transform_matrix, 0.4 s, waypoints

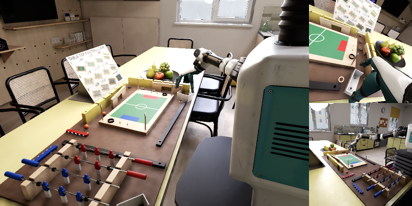R 437 -696 830, 4 20 -98, 98 -22 0, 96, tips 15 -10 124, 24 100 126, 6 104 125, -10 40 66, -21 39 60. Base. Camera 76 376 1286, 42 -79 -45, -88 -47 0
matrix: 0.214 0.976 0.044 0.437 0.955 -0.218 0.202 -0.696 0.207 -0.002 -0.978 0.830; gripper: 0.096; thumb: 0.015 -0.010 0.124; index: 0.024 0.100 0.126; middle: 0.006 0.104 0.125; ring: -0.010 0.040 0.066; little: -0.021 0.039 0.060
base: 0.000 0.000 0.000

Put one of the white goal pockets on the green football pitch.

matrix: 0.214 0.976 0.044 0.435 0.954 -0.218 0.203 -0.694 0.208 -0.002 -0.978 0.799; index: 0.024 0.103 0.125
